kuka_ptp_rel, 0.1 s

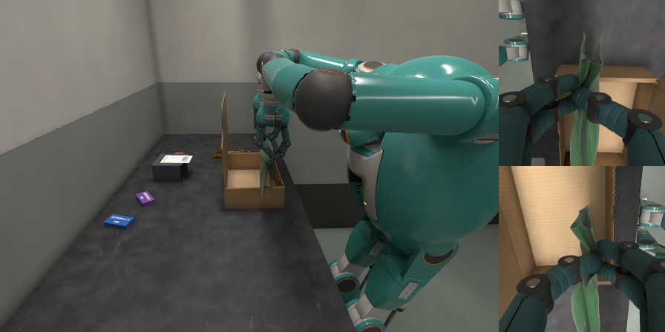R joints 91 68 -68 119 -81 90 72, 392 -185 212, 2 0 -100, -100 1 -2, 0, tips 0 9 140, 12 20 146, -12 20 146. L joints 98 33 -68 100 -85 94 87, 388 -18 210, -1 0 -100, 100 -2 -1, 0, tips 0 0 141, 12 -11 146, -12 -10 146. Torso joints 481. Base. Camera 483 680 495, -4 -91 -42, -100 4 1

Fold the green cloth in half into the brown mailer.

R: PTP_REL {A1 -1.43, A2 3.78, A3 0.57, A4 0.90, A5 0.39, A6 -0.19, A7 -3.21}
L: PTP_REL {A1 1.18, A2 -3.48, A3 -0.28, A4 -2.74, A5 -0.11, A6 -0.15, A7 0.92}
